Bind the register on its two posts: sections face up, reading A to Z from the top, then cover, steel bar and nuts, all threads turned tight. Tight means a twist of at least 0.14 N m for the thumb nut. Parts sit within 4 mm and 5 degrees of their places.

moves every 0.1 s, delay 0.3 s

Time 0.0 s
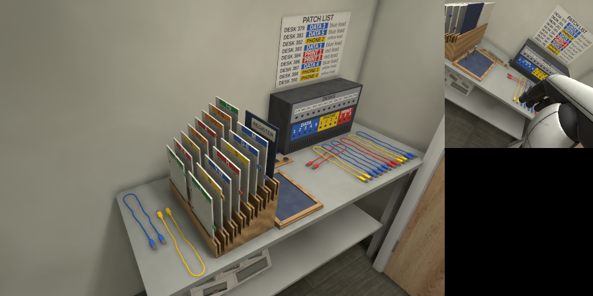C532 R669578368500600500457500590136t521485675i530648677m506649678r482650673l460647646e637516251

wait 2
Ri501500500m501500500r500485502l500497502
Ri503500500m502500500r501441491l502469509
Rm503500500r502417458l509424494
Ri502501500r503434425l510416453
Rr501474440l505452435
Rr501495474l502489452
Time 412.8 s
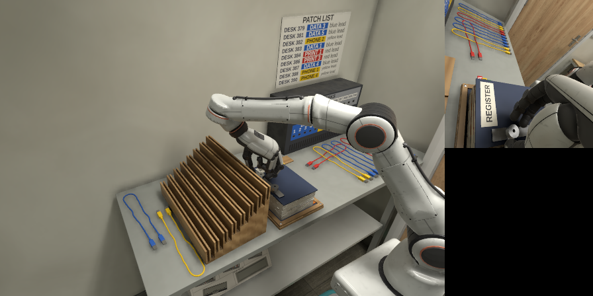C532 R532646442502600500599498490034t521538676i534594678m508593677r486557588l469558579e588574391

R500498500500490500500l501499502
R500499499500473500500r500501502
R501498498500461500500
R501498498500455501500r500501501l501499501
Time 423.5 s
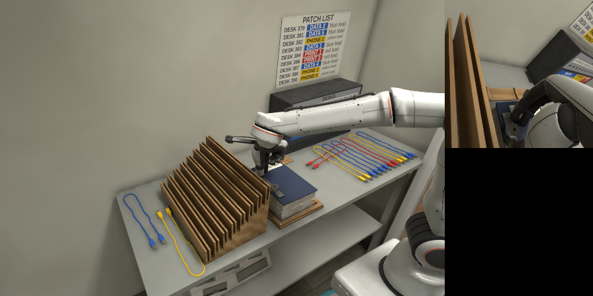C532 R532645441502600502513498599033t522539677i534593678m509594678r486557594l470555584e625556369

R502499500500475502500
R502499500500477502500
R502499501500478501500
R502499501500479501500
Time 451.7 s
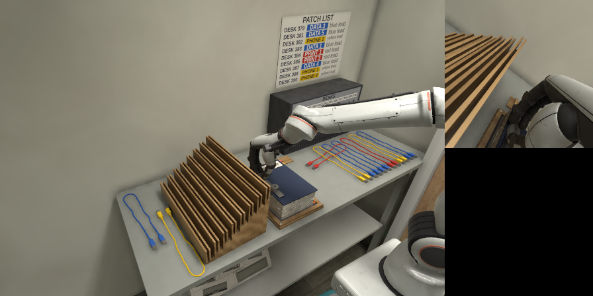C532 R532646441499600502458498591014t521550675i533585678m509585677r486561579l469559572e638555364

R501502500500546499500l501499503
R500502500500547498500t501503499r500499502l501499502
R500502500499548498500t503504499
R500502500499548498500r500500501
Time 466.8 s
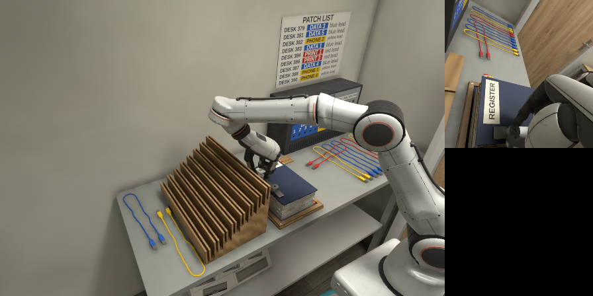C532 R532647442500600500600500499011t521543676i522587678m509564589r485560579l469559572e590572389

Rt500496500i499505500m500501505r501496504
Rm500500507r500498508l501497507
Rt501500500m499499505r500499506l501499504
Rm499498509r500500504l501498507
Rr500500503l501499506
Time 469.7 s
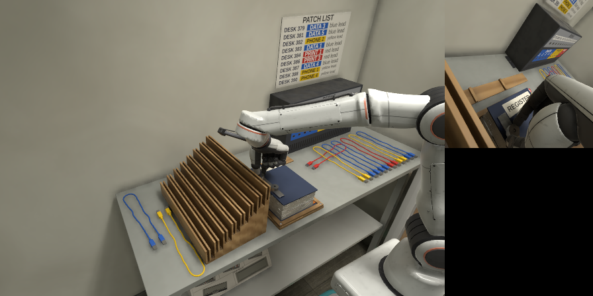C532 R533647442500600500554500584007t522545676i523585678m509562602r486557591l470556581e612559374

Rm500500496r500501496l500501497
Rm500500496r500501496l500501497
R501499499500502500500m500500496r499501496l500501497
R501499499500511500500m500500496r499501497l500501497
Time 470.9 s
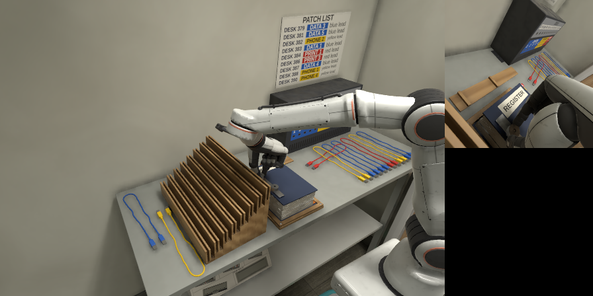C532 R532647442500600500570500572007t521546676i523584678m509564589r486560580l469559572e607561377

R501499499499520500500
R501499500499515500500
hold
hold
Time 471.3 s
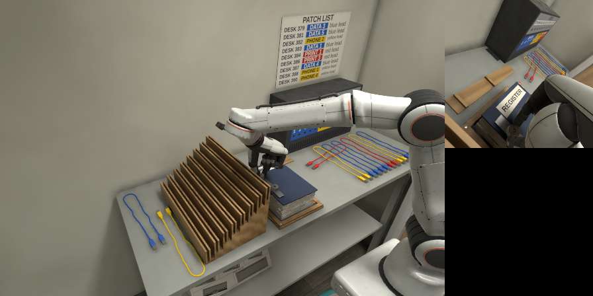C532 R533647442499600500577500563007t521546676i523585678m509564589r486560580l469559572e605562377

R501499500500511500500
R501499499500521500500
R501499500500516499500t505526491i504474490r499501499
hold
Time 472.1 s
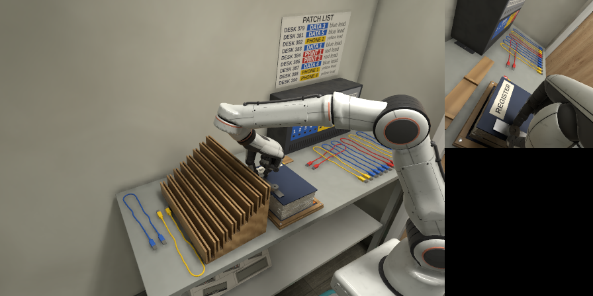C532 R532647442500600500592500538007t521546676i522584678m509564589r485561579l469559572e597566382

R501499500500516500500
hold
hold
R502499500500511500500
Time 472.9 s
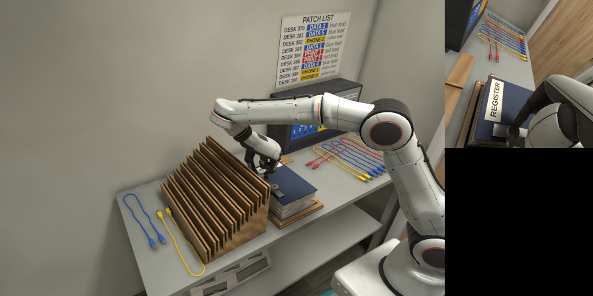C532 R532647442500600500600500508007t521545676i522584678m509564589r485561579l469559572e592570386

hold
Rt503514496i502487496
Rt500501500i500499500
Rt500499500i500501500
Rt501499500i500501500
R501499499t501499500i500502500
Rt501498500i500503500
Rt501496500i499507500m500499506r500500504l501497503
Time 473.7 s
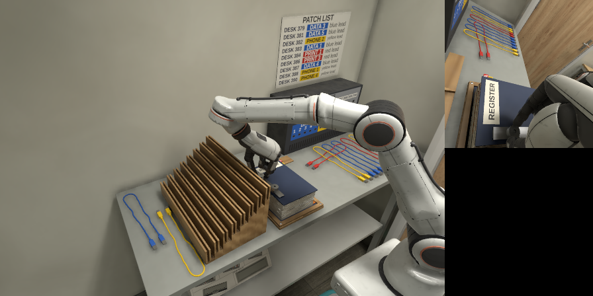C532 R533647442500600500600500499011t519543676i522586678m509564589r485561579l469559572e590572389

Rt501496500r500498505l500498504
Rt501499500m499499511r500497510l501498508
Rl501499505
Rm500501505r500501505
Rm500500503r500500503l500500502
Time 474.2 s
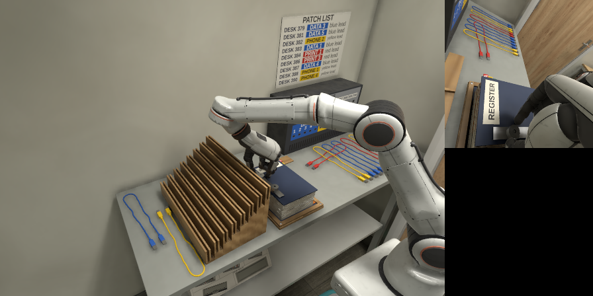C532 R533647442500600500600500499018t521539676i522592678m509562594r485560583l469557575e590572389

Rm500500503r500500503l500500502
Rm500500503l501500502
Rm500500503r500499502l501500502
R501499500500490500500l501500502
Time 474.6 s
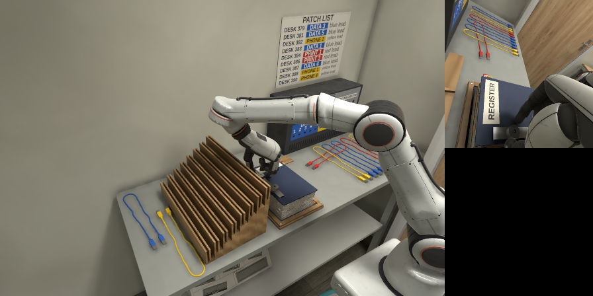C532 R533647442500600500600500499018t521539676i521594678m509562602r486558591l469556581e590572389

R502499500500472500500l500499502
R502498500500460500500
R501497500500456501500
R501498500500455501500l501500500
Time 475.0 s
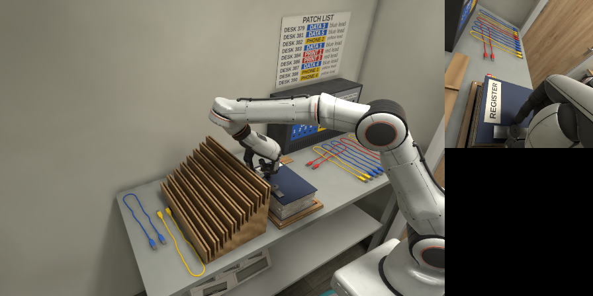C532 R533647442500600500599500510017t521539676i521594678m509561605r486557594l470556584e591571388

R501498499501455501500
R501498499501465501500
R501498499501484501500
R501499499t500504501i500495500
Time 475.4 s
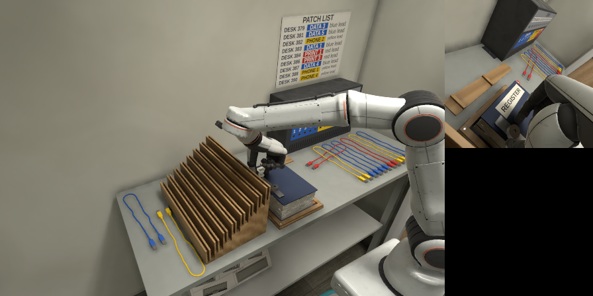C532 R533647442500600499572501570017t521539676i521594678m509561605r486557594l470555585e603563378

hold
R501499500500500500500t500504500i500494500
Rt500506500i500494500
Ri501494500
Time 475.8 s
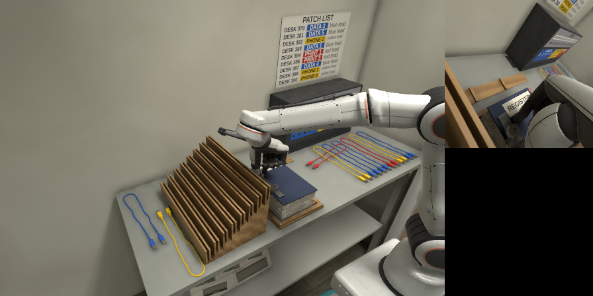C532 R533647442500600499554501584014t521541677i522591678m509561605r486557594l470555585e612559374

Rt501504499i501495499r500500499
Rt501515495i502485495m500500496r500501496l500501497
Rt502525491i504475490m500499495r500500496l501500496
Rt503528490i505472489m500500495r500500496l501501496
Rt503529490i505472489m500500495r500500496l501501496
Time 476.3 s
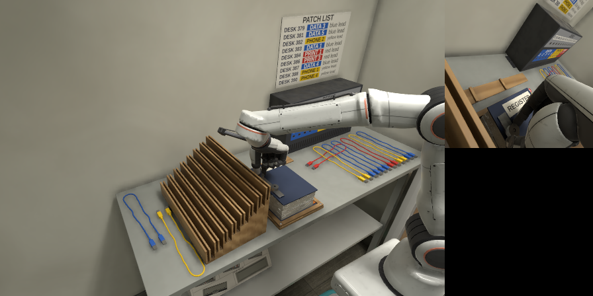C532 R532647442500600499554501584009t521544677i522587679m509562606r486557594l470555585e612559374

R501498500m500500495r500500496
Rm500500496r500501496l500501497
Rm500500496r500501496l500501497
R501498500500506500500m500500496r500501496l500501497
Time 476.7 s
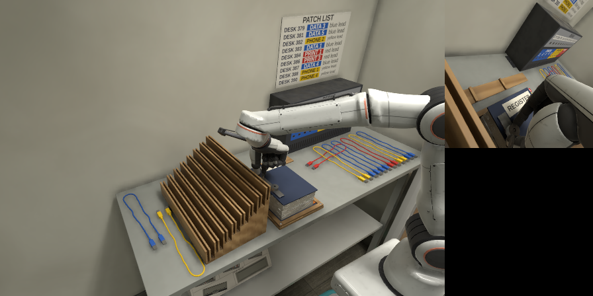C532 R533647442500600499554501584006t522546677i522585678m509562598r486557588l470557579e612559374

R501498500500516500500m500500496r500501496l500501497
R501499500500518500500m500501496l500501497
R501499500500510500500r500502498l500501498
R502498499m500502498r499502498
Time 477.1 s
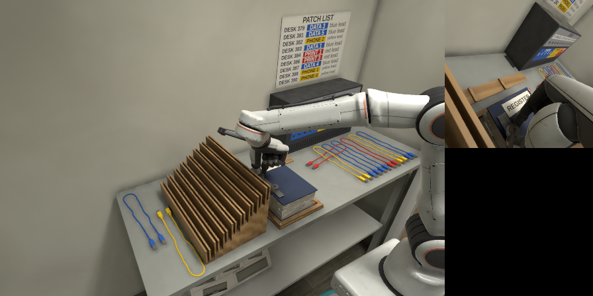C532 R533647442500600499557500582007t522546677i522585678m509562594r486558584l470558575e611559375

hold
hold
R502498499500511500500t508529490r500501499
R502498499500520500500
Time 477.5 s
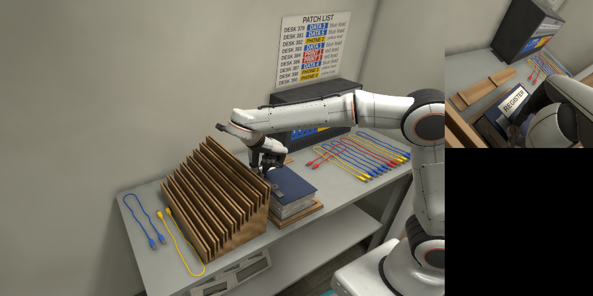C532 R532647442500600500570500571007t518546676i522584678m510564590r486560580l469559572e607561377

R501499500500515500500
hold
hold
R501499499500512500500
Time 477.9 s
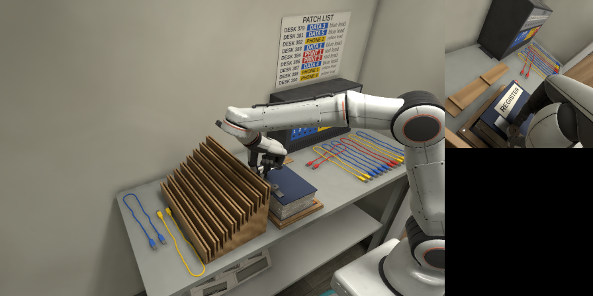C532 R533647442500600500582500558007t518546676i523584678m510564589r486561579l469559572e603563379

R501498499500521500500
R501499500499516500500t510530490
hold
hold
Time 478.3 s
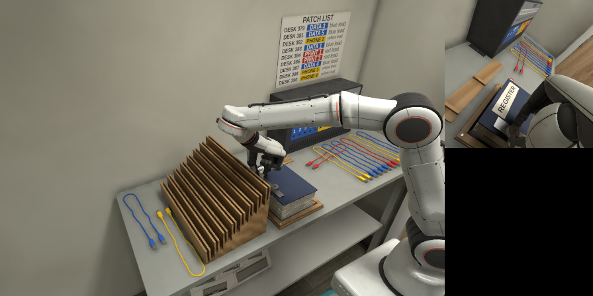C532 R533647442500600501589500546007t518546676i523584678m510564589r486561579l469559572e600564380

R502499499500511500500
R502499499500521500500t513530490i504474490
R501499499500516501500
hold
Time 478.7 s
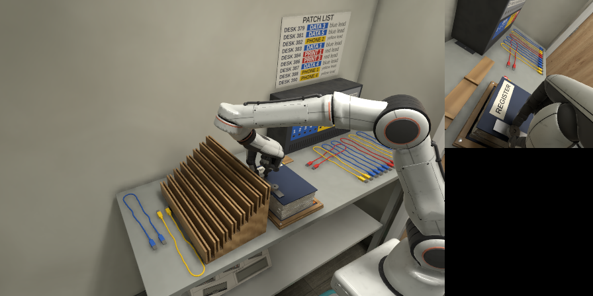C532 R533647442500600500593500537007t517546676i523584678m510564589r486561579l469559572e597566382

hold
hold
Rt514530489
R502499499500501500500
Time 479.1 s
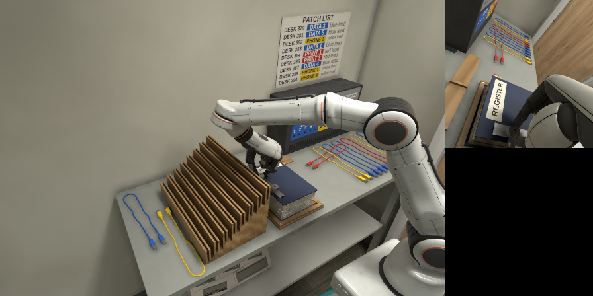C532 R533647442499600500598501519007t517546676i523584678m510564589r486561579l469559572e594569385

hold
hold
R502499500500512500500
R501499499500522500500
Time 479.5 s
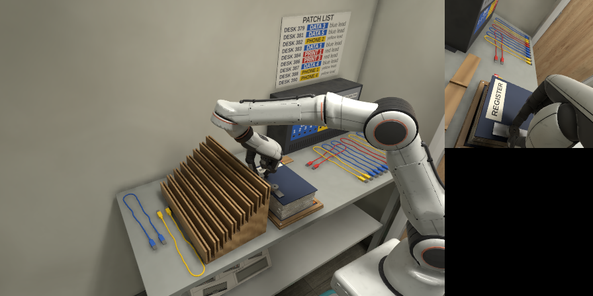C532 R533647442499600500598500519007t518545676i523584678m510564589r486561579l469559572e594569385

R501499500500516500500t515531489i504475490
R502499503500506500500
hold
hold
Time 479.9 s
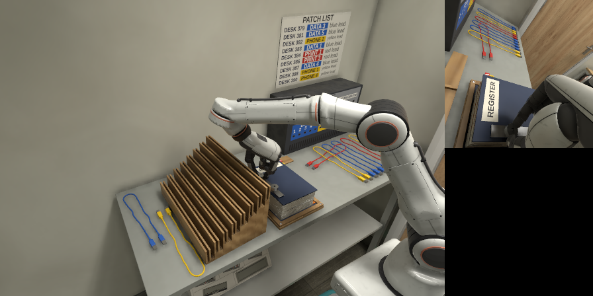C532 R532647441500600500600500501006t520547676i522583678m510564589r486561579l469559572e591571388

Rt509522493i502482493
Rt503508498i500494498
Rt500499500i500501500
Rt501499500i501501500
Rt502499500i501502500
Rt502499500i500502500
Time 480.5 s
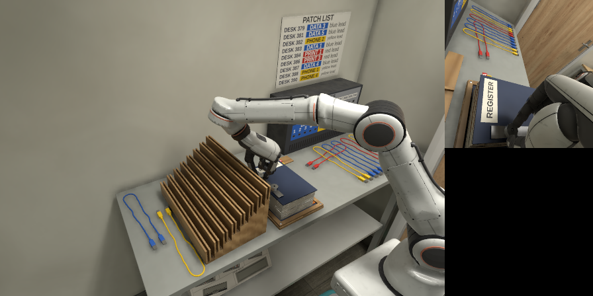C532 R532647441500600500600500499007t520546676i522583678m510564589r486561579l469559572e590572388

Rt502496500i499506500m500499502r500499502l500499502
Rt503495500i499507500m499501505r500496504
Ri499506500m499500507r500498508l501497507
Rt501500500m500496508r500499506l501499504
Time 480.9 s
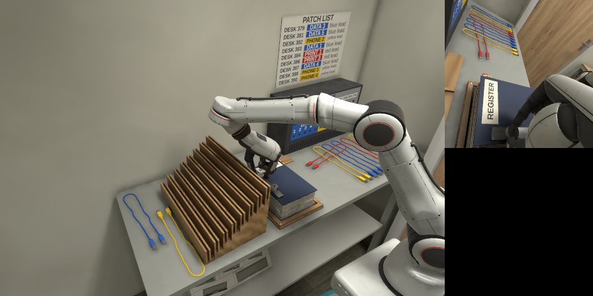C532 R533647441500600500600500499012t519542677i523586678m510564589r486561579l469559572e590572389

Rm500498509r500500504l501498507
Rm500500507r500500503l501499506
Rm500500503r500500503
Rm500500503r500500503
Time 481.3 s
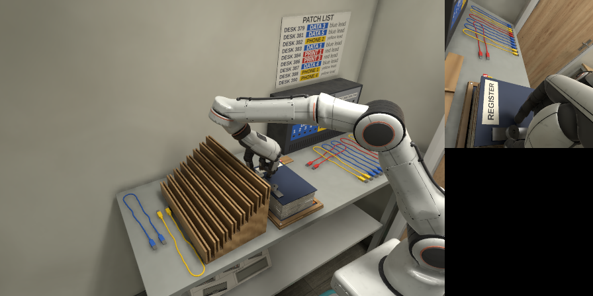C532 R533647442500600500600500498019t522538677i522594678m509562597r486558587l469557578e590572389

Rr500500503
R501499500500497500500r500500503
R501498501500481500500
R501498501500464500500
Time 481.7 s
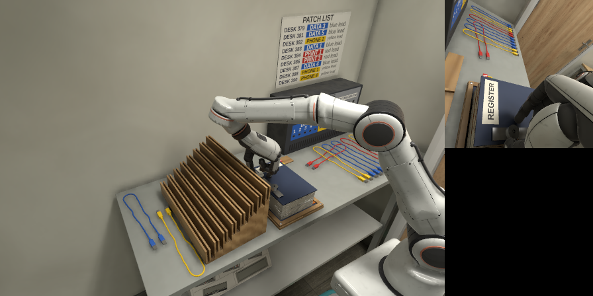C532 R533647442500600500600500499018t522539677i522594678m509561604r486557591l470556584e590572389

R501498500500457501500
R501498500500456501500
R501498500501455501500
R501498499501458501500
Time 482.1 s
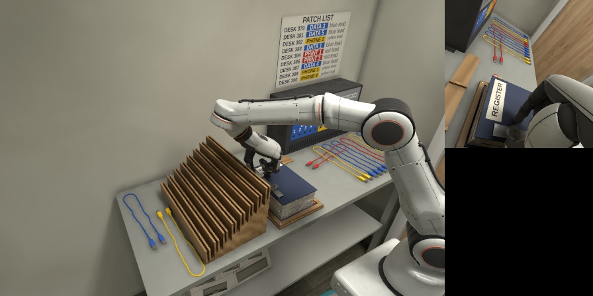C532 R533647442500600499597500526018t522539677i522594678m509562605r486557594l470556584e594568385

R501498498501474501500
Rt499503500i499498500
Rt499505500i499496500
Rt500505500i500496500
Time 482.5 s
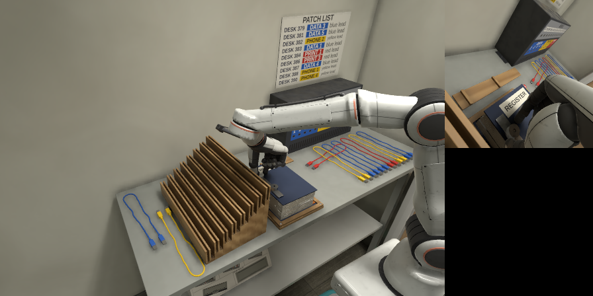C532 R533647442500600499561501580018t522539677i522594678m509562605r486557594l470556584e610560375

R501499500500500500500t500504500i500495500
Rt500504500i500495500
Rt500504500i500495500
R502499500t501504499i501495499
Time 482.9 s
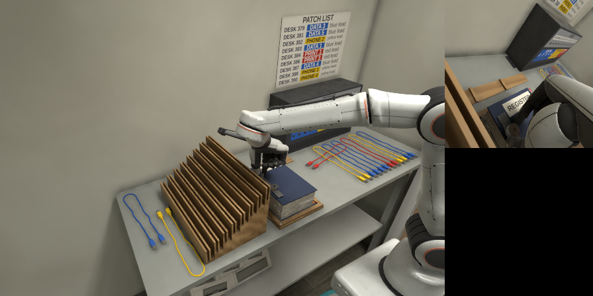C532 R532647442500600500554500584012t521543677i522591678m509562605r486557594l470556584e612559374

Rt502515495i503485495m500500496r500500497l500500497
Rt502525491i504476491m500499495r500500496l501500496
Rt502528490i504474490m500500495r500500496l501501496
Rt503528490i504473490m500500495r500500496l501501496
Rm500500496r500500496
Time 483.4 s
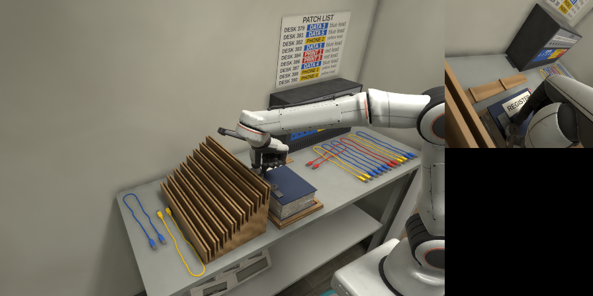C532 R532647442500600500554500584007t522546677i522587678m509562604r486557593l470556583e612559374

Rm500500496r500501496l500501497
Rm500500496r500501496l500501497
Rm500500496r499501496l500501497
Rm500500496r499501496l500501497
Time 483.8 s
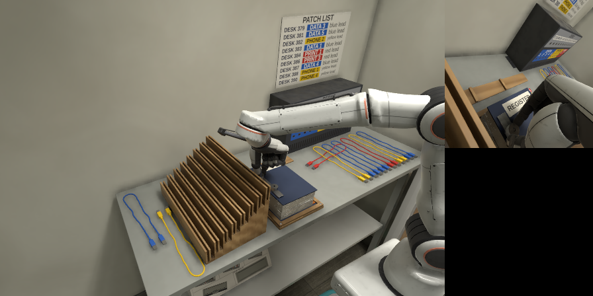C532 R532647442500600500554500584006t521547676i522586678m509562598r486557587l470557578e612559374

Rm500501496
R501499501r500502498l500501498
Rm500502498r500502498
R501498501
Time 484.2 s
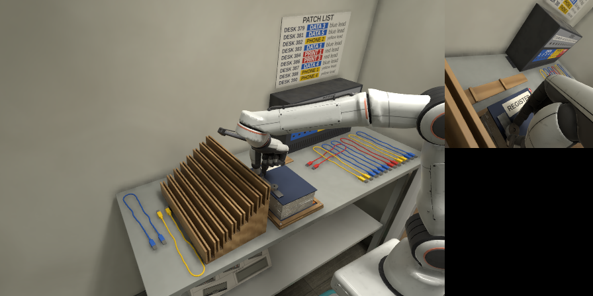C532 R532647442500600500554500584006t521547676i522586678m510562593r486558582l469558574e612559374

hold
hold
R501499501500511500500
R501499500500521500500
R501499500500516500500
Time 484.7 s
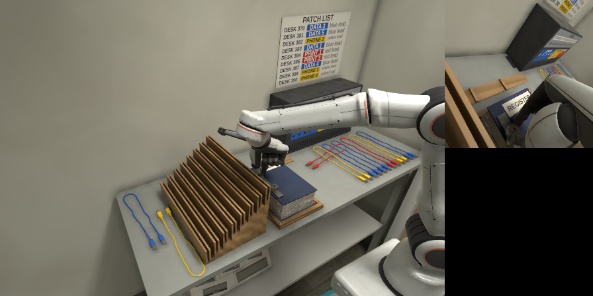C532 R532647442500600499554500584007t521547676i522586678m510564589r486560580l469559572e612559374

hold
R501498501500501500500t508528490r500501499
hold
R501499501500502500500
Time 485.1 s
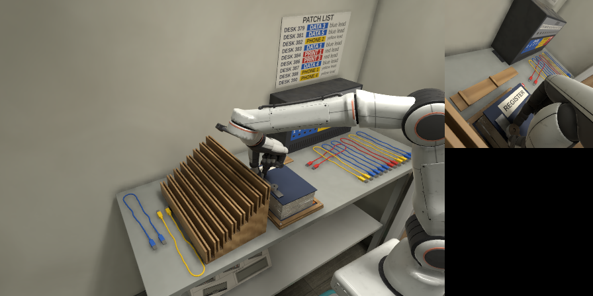C532 R532647442500600500570501572007t518547676i522585678m510564589r486560580l469559572e607561376

R501499501500511500500
R501499501500519500500
R500499502500515500500
hold
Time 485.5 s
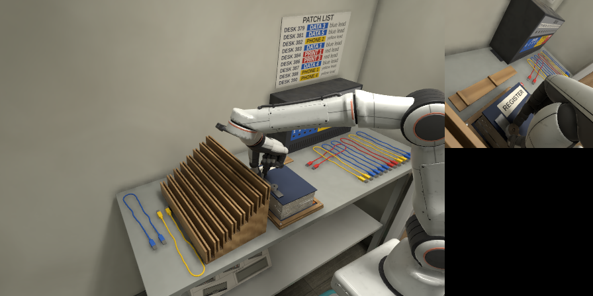C532 R533647442500600499572501569006t519547676i522585678m510564589r486561579l469559572e606561377

Rt510528491i504476491
hold
R501499502501503500500
R501499502501512500500t511528490
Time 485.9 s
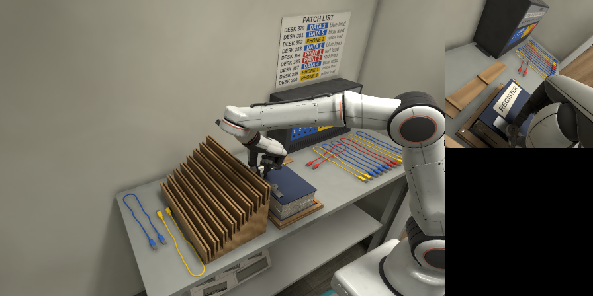C532 R533647442500600499583501556006t517548676i522584677m510564589r486561579l469559572e602564379

R501499502500520500500
R501499502500515500500
Rt514528490i504477491
hold
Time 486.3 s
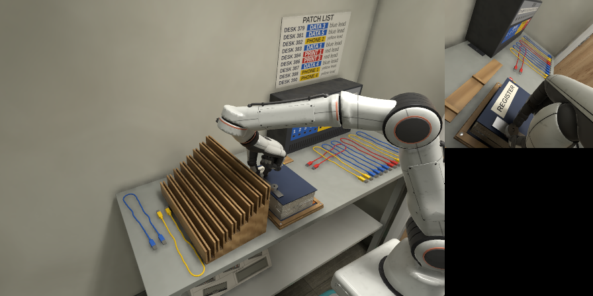C532 R533647442500600500588500547005t516548676i522584677m510564589r486561579l469559572e600565380

hold
R501499503500512500500t516528490
R501499503500521500500
R500499503500516500500
Rt518528490
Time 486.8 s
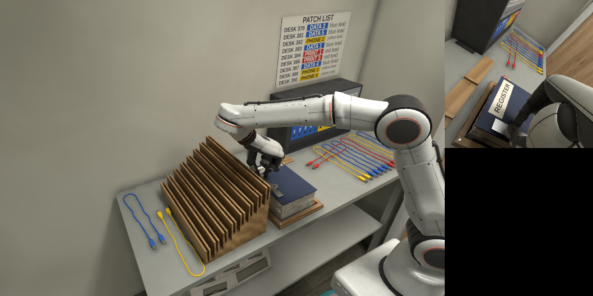C532 R533647441500600500592500539005t515548676i522584677m510564589r486561579l469559572e597566382

R501499505501502500500
Rt507525491i504476490
hold
Rt506519494i503482494
